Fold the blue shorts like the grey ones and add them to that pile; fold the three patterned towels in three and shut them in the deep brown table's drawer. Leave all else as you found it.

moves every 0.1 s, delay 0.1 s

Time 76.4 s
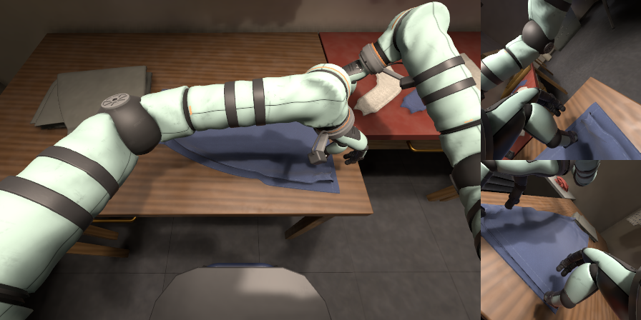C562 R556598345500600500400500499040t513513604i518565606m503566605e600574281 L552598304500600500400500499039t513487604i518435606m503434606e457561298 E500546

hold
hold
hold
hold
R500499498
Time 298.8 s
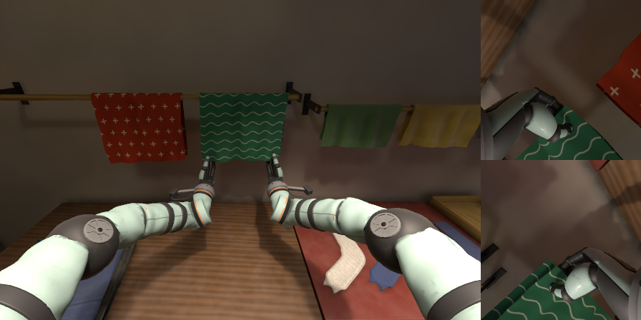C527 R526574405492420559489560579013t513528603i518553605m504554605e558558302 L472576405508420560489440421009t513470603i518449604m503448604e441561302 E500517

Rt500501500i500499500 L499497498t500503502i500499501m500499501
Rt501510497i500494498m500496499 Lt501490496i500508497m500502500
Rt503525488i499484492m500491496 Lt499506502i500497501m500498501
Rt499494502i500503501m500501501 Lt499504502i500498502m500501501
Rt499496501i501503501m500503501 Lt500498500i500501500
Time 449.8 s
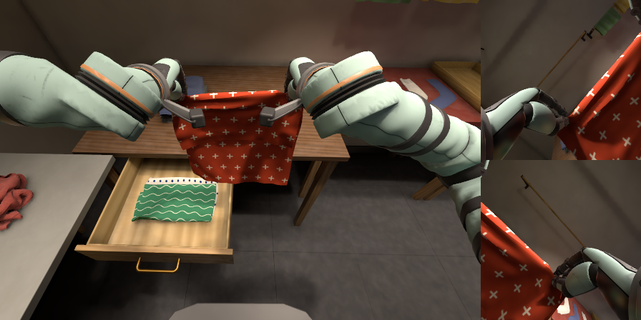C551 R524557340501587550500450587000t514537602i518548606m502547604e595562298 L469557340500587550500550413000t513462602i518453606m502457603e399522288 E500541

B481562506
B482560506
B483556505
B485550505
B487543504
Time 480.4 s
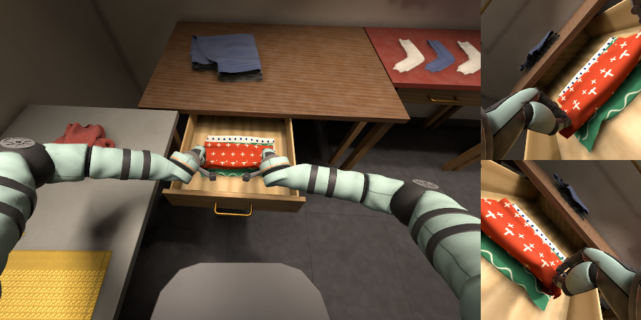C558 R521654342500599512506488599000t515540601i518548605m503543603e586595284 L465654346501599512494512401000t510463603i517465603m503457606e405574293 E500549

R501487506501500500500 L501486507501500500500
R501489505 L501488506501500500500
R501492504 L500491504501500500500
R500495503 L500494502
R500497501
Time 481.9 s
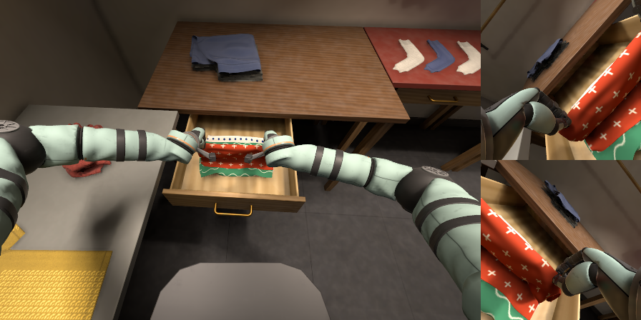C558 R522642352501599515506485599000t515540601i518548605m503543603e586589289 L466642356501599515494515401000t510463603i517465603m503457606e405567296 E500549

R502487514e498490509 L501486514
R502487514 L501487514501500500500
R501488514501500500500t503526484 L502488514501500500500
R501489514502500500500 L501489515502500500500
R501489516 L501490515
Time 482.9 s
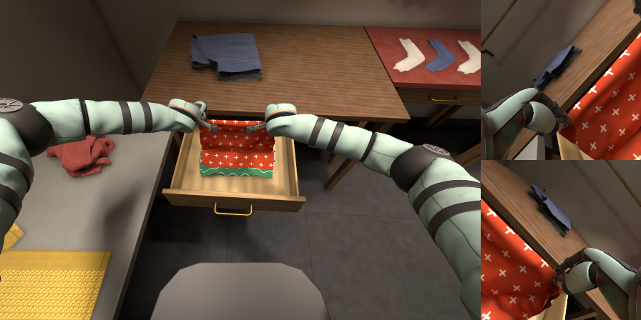C558 R523631370501598519506481598000t515540602i519548606m503542603e582581295 L467631374501598520494520402000t510463603i517465603m503457607e411560301 E500549

R501497517502500500500e489492507 L501496517502500500500e515499506
R501499517m500492496 L502498517
R502501517 L501501517
R501502515501500500500 L501502515501500500500
R501502512 L501502513
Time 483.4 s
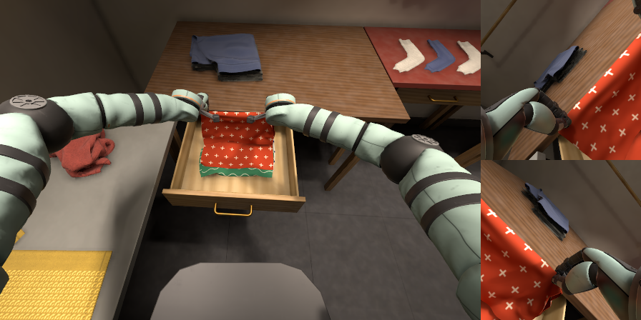C558 R524632381502598521506479598000t516540602i519548606m505543603e577578299 L468632384501598521494521403000t510463603i517465603m503457607e418560303 E500549

R501502509501500500500 L501502509
R501501506 L501501506502500500500
R500499502 L500500502
R500498500501500500500
hold
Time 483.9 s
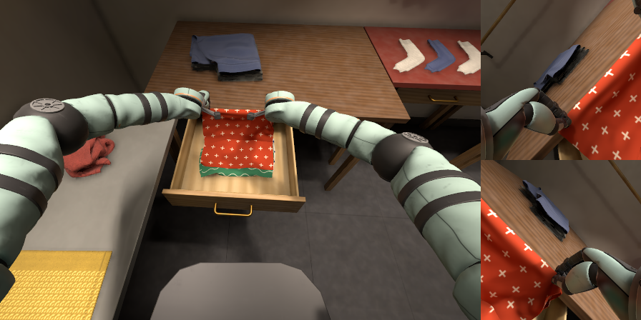C558 R524633385502598522506478597000t516540602i519548606m505543603e573578299 L468633388501597523494523403000t510463603i517465603m503457607e423563304 E500549

hold
hold
hold
R500499495 L500499496
R500500491 L500500492499500500500
R500502487499500500500 L500502487
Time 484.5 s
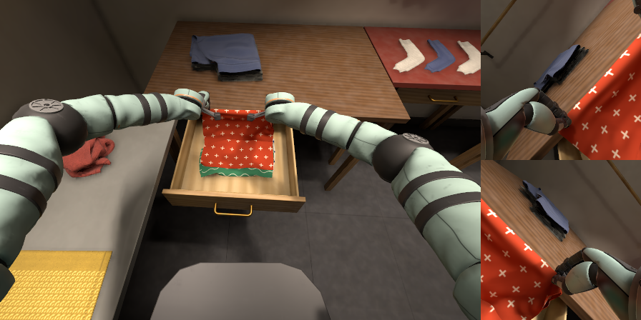C558 R524633384502597523506477597000t516540602i519548606m505543603e573578299 L468633387501597523494523403000t510463603i517465603m503457607e422563304 E500549

R501504484 L500503484
R501504484 L500504483
R500504484 L500505483499500500500
R500505483499500500500 L499506483e495501498
R500506484 L500506484499500500500
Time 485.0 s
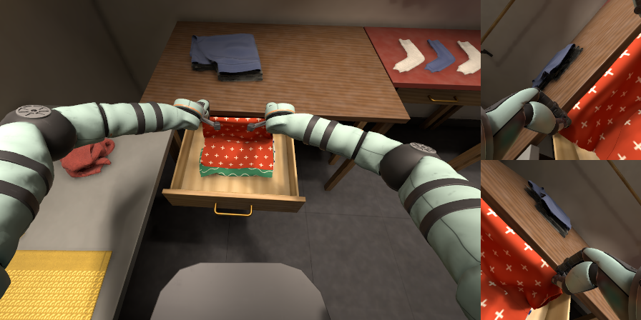C558 R524636376502598522506478597000t516540602i519548606m505543603e578581297 L468636379501598522494522403000t510463603i517465603m503457607e417564302 E500549

R500506484499500501500 L500505484
R500506484498500500500e505503497 L499505483499500500500
R499506483e504503497 L499506484499500500500
R499506483499500500500e503505496 L499507484498500500500
R499507484 L499507484
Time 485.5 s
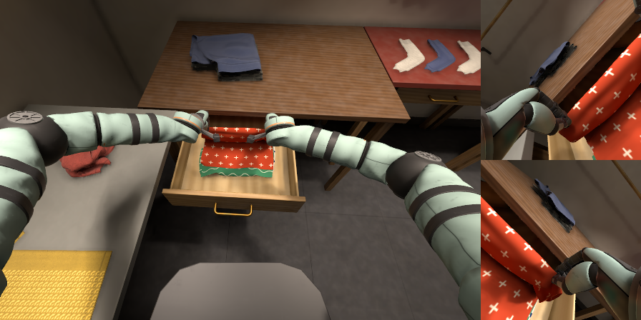C558 R524641367501598519506480598000t516540602i519548606m505543603e581584294 L468641371501598520494520402000t510463603i517465603m503457607e413566300 E500549

R499508485499500500500 L499507484499500500500
R499507486 L499508485
R499508486498500500500 L499508486499500500500
R499509487 L499509487498500501500
R499510488499500500500 L499510488
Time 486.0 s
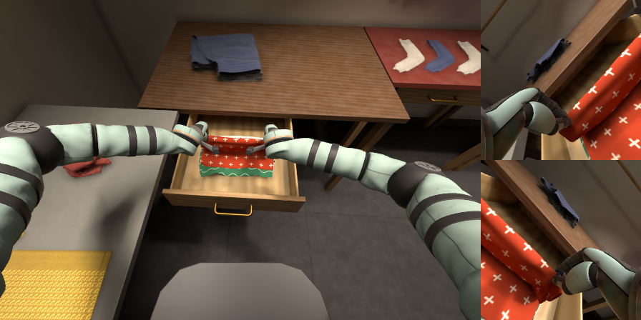C558 R523646360501598517506483598000t516540602i519548606m505543603e583588291 L467646363501598518494518402000t510463603i517465603m503457607e410569298 E500549

R500511488499500500500 L499511489499500500500
R499511489 L499512489e501506498
R499513489499500501500 L500512489499500500500
R500513490498500501500 L500512489
R500513491 L500513490499500500500
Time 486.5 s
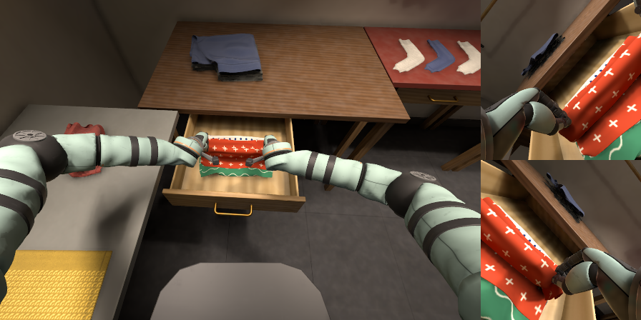C558 R523653354501599515507485599000t516540602i519548606m505543603e583592287 L467653357501599516494516401000t510463603i517465603m503457607e410573296 E500549

R499514492e496504499 L500514492499500500500
R499514493499500500500 L499514493499500500500
R500514494 L499514494499500500500
R501512495499500500500 L500513495499500500500
R500510496 L500511496
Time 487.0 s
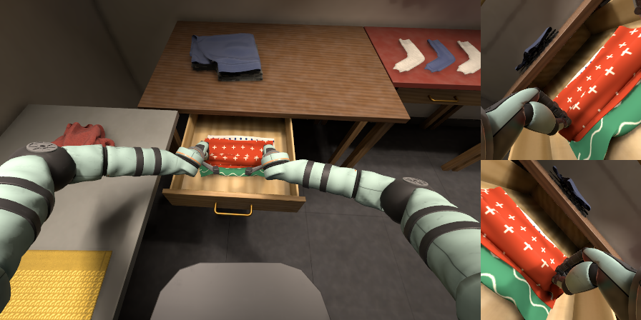C558 R523662350501599513507487599000t516540602i519548606m505543603e582595286 L467662354501599513494513401000t510463603i517465603m503457607e411578294 E500549

R500508497499500500500 L500507497
R500506498 L500505498499500500500
hold
hold
hold
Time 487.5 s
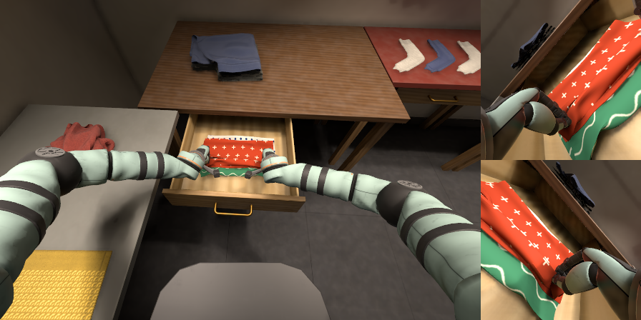C558 R522666349500599512507488599000t516540602i519548606m505543603e581597285 L467665353501599512494512401000t510463603i517465603m503457607e412581294 E500549

R500498495 L499499495
R500498491 L499499491t507468481e499499500
R500498492t501519489i497480490m499494497 L500498492t506476487i499510494m502511493
R500499495t498503498i498492496m499501500 L500498496t504490497i500499500m501504497
Rt497490502i499501499m499506501 Lt503507501i501488503m501493499
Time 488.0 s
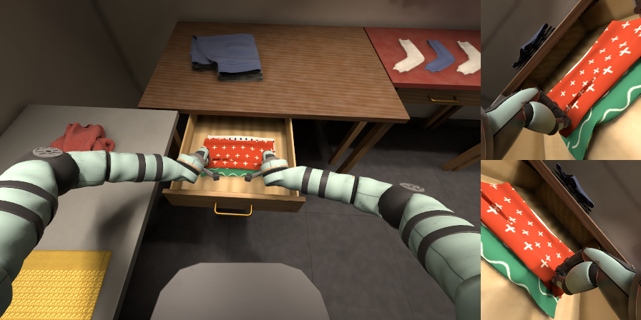C558 R522665347500599512507488599000t516540602i519548606m505543603e582598284 L466666350501599512494512401000t510463603i517465603m501457606e411581293 E500549

Rt497488503i499502499m499508502 L500498499t503510502i501486503m502493499
Rt497487503m499508502 Lt503512501i501489501m502494498
Li500494500
Rt499498500m500501500 Lt500502500i500497500m501499500
Rt500498500i500503500m500502500 Lt500502500i499496500m500498500
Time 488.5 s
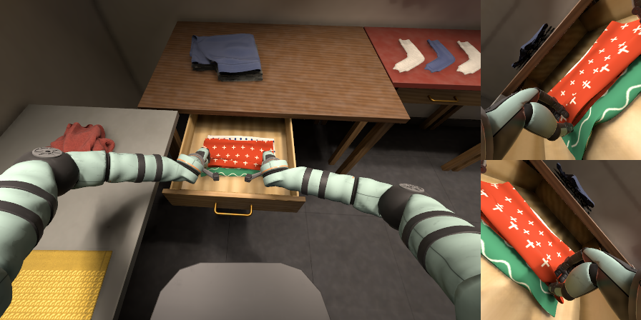C558 R522666347501599512507488599011t513527605i518550605m503551605e582598283 L466666350501599512494512401011t513473604i518451605m504449605e411581293 E500549

Li499495500
Rt500498500i500503500m500502500 Lt500502500i499494500m500498500
Rt500497500i500504500m500503500 Lt500503500i500493500m500497500
Rt500497500 Li500494500m500497500
Lt500502500i500495500m500497500
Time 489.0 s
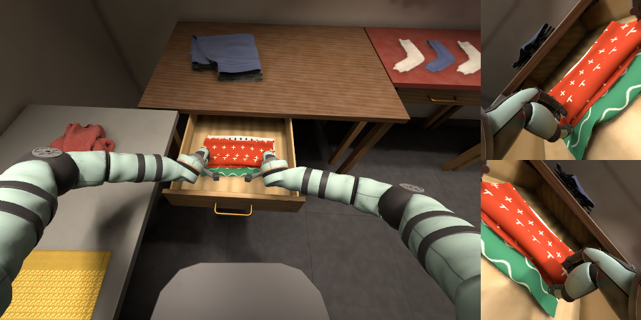C558 R522666347501599512507488599017t512525605i518554605m503554605e582598283 L466666350501599512494512401018t513475604i517444605m503445605e411581293 E500549

R500498498t500498500m500502500 L500499498t500502500m500497500
R500498491499500500500 L500498491499500500500
R499497485498500500500t500498500i500501500m500502500 L499497485498500500500t500502500i501498501m500498500
R499495486498500500500 L499495486498500501500i501499501m501500500
R499492490i500502500e504497501 L500492490t500502500m500501500
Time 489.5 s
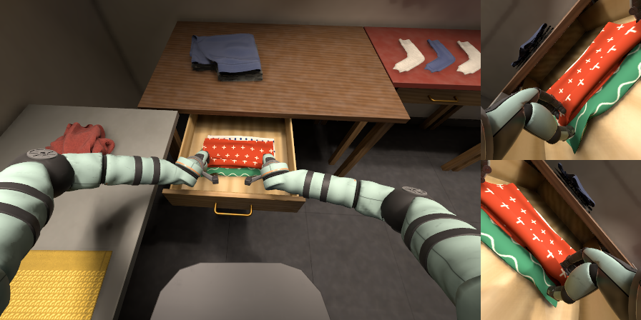C558 R522665343501599510507490599022t512522605i518556605m503557605e583599282 L466665346501599510494510401024t513478604i518440605m503441605e409581292 E500549

R500487494m500501500 L499486494i500501500m500501500
R500482497t500499500i500502500m500501500 L499482497t500502500m499500500
R500479497 L500480497i500501500
R500478497501500500500t500498500m500501500 L500478497501500500500m500499500e494488503
R500480496 L501479496e495488502
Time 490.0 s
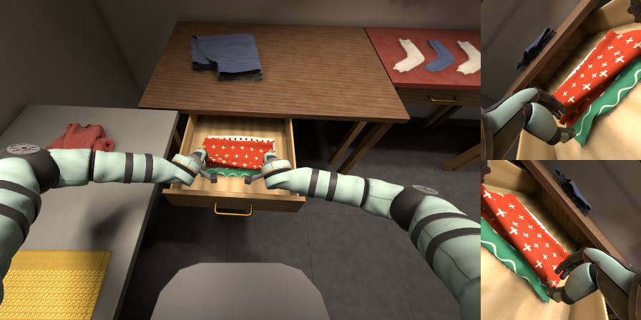C558 R522657340500600510507490599025t512521605i518558605m503558605e586597282 L466657344500600510494510401026t512480604i518441606m503441605e405577292 E500549

R500481496502500500500m500501500 L500481496502500500500e495490501
R499482496 L500482496
R500482495501500500500i500501500 L499482495501500500500t500501500
R500482495502500500500 L500482495502500500500
R500483494m500501500 L500482495i500499500m500499500
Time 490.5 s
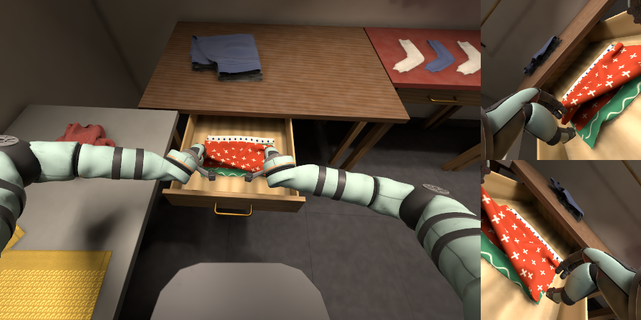C558 R522647338500599513507487599027t512520605i518559605m503559605e589595282 L466647342500599513494513401027t512480604i518441606m503441605e402571293 E500549

R500482494501500499500e503496503 L500482494501500499500
R499482494502500499500t501499500i500501500e502495503 L500482494501500499500t500501500
R499482494 L500482494502500500500
R500482494501500500500 L500482493
R500485494501500500500t500499500 L499485493501500500500
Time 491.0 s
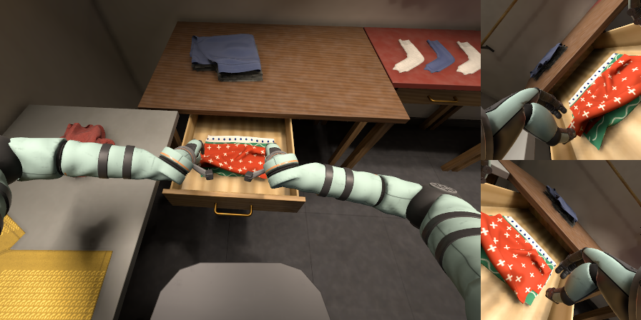C558 R522638336501599515506485599029t513519605i518560605m503560605e591594282 L466638339501599516494516401029t512481604i518440606m503440605e398568292 E500549

R500486495502500500500 L500487495501500500500
R500489496 L500489496501500500500e499493502
R500493496 L500492497
R500496498 L500496498
R500497499
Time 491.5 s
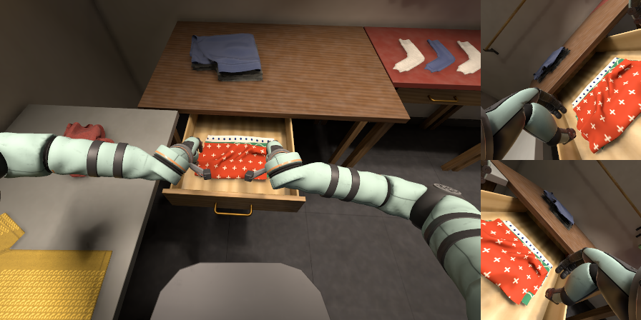C558 R522632334501599517506483598030t513518605i518560605m503560605e592594282 L465632337501598517494517402029t512481604i518440606m503440605e396564291 E500549

hold
hold
R499502499m500501500 L498501499500502500500t500501500i500499500m500499500
R498506500t500499500i500501500m500502500 L496505500499505501500t500502500i500498500m500498500
R497510501499500500500 L493510501498509501500
R496514502t500498500i500502500m500502500e495500503 L491513501498512500500t501502500m500498500
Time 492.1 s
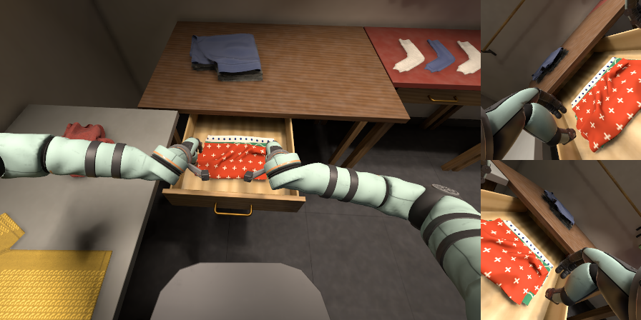C558 R521634334501598517506483598030t513518605i518561605m503561605e591594282 L464634337501599516490517402030t512482604i518439606m503439606e395564291 E500549

R496515502499500500500 L491515501498513500500
R496515501t500498500i500502500m500502500 L491516501498512500500t500502500i500498500m500499500
R497516501499500500500 L493516500497512500500
R498516501499500500500t500498500i500502500 L495516500497512501500t500502500m500499499
R498516500499500501500 L495516501498511501500
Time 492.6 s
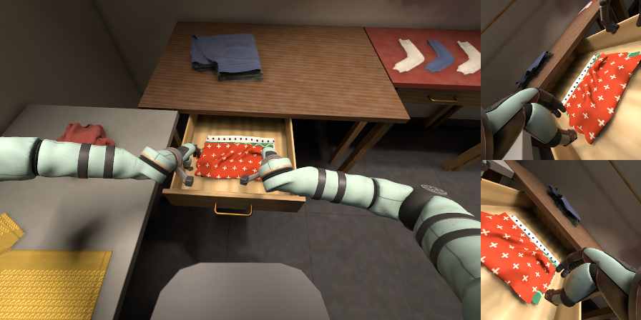C558 R519642335501599515506485599034t513516605i518563605m503563605e588596282 L460642338504599512470513406034t513484604i518437606m503437606e392563288 E500549

R498516500499500501500t500498500m500501500 L496516501499509500500i499499500m500498500
R498517500 L497517500500508500500t500501500
R498517500499500500500i500501500m500501500e494501502 L498516500500507500500t500501500e505506503
R499515500t500499500 L498514500499507500500m500499500
R500512500m500501500 L498513500499506501500t500501500i500499500
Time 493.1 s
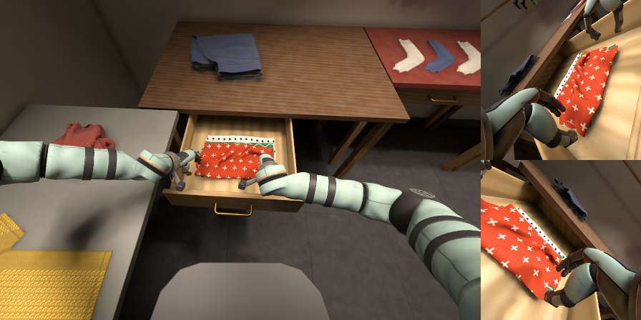C558 R518653336501599513507487599038t512514605i518564605m503565605e585598281 L458653339505600509451510413038t513486604i517436606m503435605e393565289 E500549

R500509499 L500510499500504500500
R500506500 L500506499500503500500
L500502499
R500499499
hold
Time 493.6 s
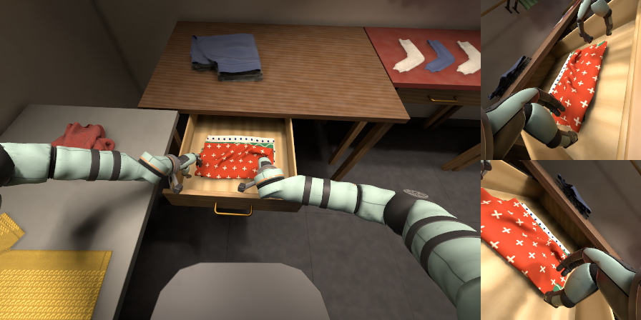C558 R517659336501599512507488599039t512514605i518565605m503566605e584599281 L457659339505600507445509417039t513487604i517435606m503435605e395567289 E500549

hold
R500501499 L500501499
R500504499 L500504499
R500508499 L500508499
R501512499 L500511499501500499500
R501513499 L500513499
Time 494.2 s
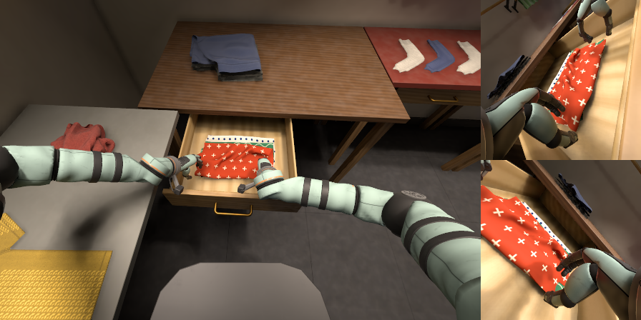C558 R517661336501599513507487599039t512514605i518565605m503566605e583600280 L457661339505600507445509417039t513487604i517435606m503435605e395570289 E500549

R500512499 L500512499
R500511499 L501511499501500500500
R500509499e496499502 L501509499
R501507499 L500506499
R501504500 L500504499
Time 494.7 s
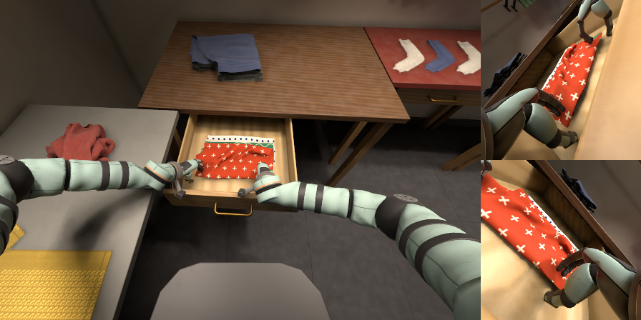C558 R517668336501599513507487599039t512514605i518565605m503566605e581602280 L457668339506599508445510417039t513487604i517435606m503435605e396577286 E500549

hold
R501500499
Rm501500500
Ri499501501
Rt500501500i499498500m500498500 Lt500499500i500502499m500502500
Rt501506500i500496500 L501499500t500494500i500505499
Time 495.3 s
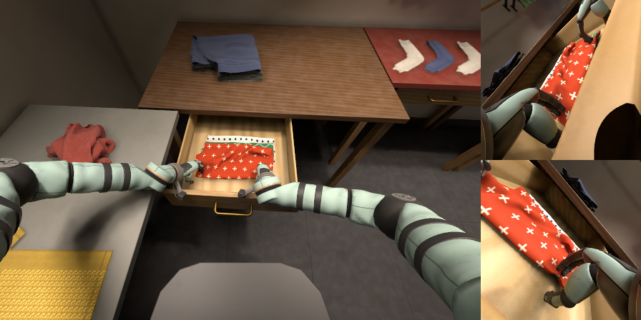C558 R517670336501599513507487599039t512514604i518566605m504565605e580602280 L457670339506599509445510417039t513487604i517435606m503435605e397578286 E500549

R500500500t501515498i500490499m500495499 L501499501t501486498i500509498m500504499
R501500501499500500500t502526493i500484496m500492497 L501499501t502475494i500515497m500508498
R501499501t503528491i499482495m500490497 L502499501t503474492i500517496m500510498
Rt502519493i499486496m500491498 Lt502478492i500516496m500510498
R500498500t499486505i500507503m500502502 L501498500t499513505i500493503m500499502
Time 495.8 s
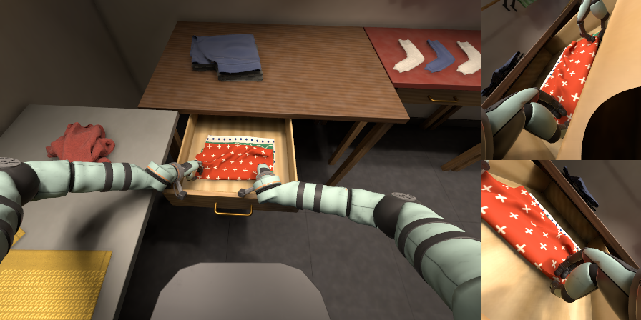C558 R517670336501599511507489599006t514535600i517551602m503557603e580602280 L458670339506599508445510417007t514466600i517449603m503442604e398578286 E500549

R500498500t499488505i501505503m500504503 L501498501t498518506m500497502
R500498501t499496502i501500501m500501501 L501498501t498516505i500493502m500498502
R501498501t500508497i500493498m500496499 L501498501i500498501
Rt499497501i500500501m500498500 L502499501t500500501i500502500m500502500
R500498500t500498501i500502501m500501501 Lt500496500m500501500
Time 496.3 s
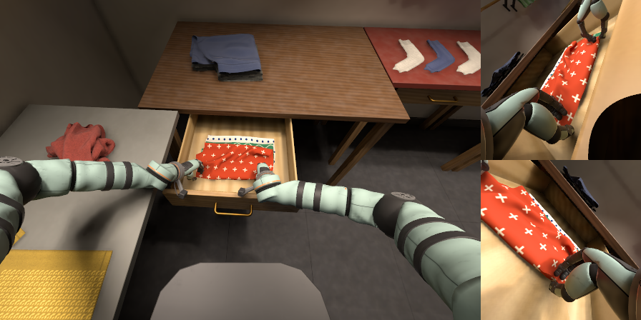C558 R517670337501599511507489599010t513531602i518551604m503556604e580601281 L458670340506599509445510417020t513477604i517445605m503444605e398578287 E500549

R500498500t501505499i500497499m500499500 L501498500499500501500t501487497i500506498m500503499
Rt503521491i499486494m500493497 L501499500t502476491i500513495m500507497
R501499501t504531483i499479490m500489495 L502499500500500500500t503476490i500515495m500508497
R501499501499500500500t503525485m500490496 L502498501t503477488i499515494m501509497
R500498500 L501498501t499509505i500497503m500500503
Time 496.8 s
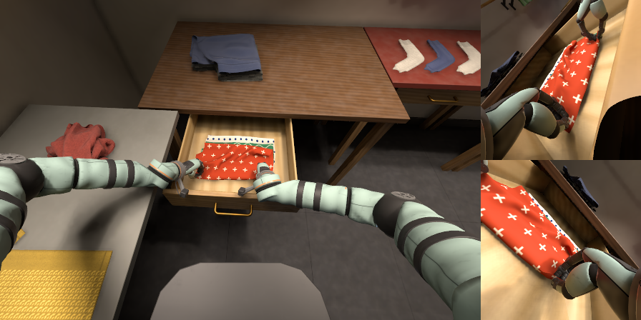C558 R517670337501599511507489599000t514536601i517547603m503551603e580601281 L459670341505600508445509417000t513460600i518454603m503450603e399578288 E500549

R500498500 Li500499502m500500503
Rt504525485i499482491m501493497 L501498501t501506503i501500500m500498501
R501498501i499481491m501492497 Lt502488495i500510496m500505498
L501499501t500498501i500503501m500504501
Rt503526485 Li500500502m500503501
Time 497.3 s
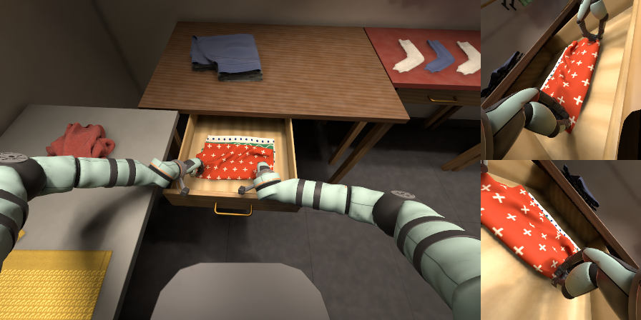C558 R517670338501599511507489599000t514537601i518548604m504550603e580601281 L459670342505600508445510417000t513463603i518454604m504452604e400578288 E500549

R500499499i499480491m500492497 Lt500502502i500502501m500503501
Lt501497500i500505499m500505500
Rt504527484i499479490m500491497 Lt501495500
Rm501491496 Li500505499m500505500
Rt504528483i500479489 Lm500504499
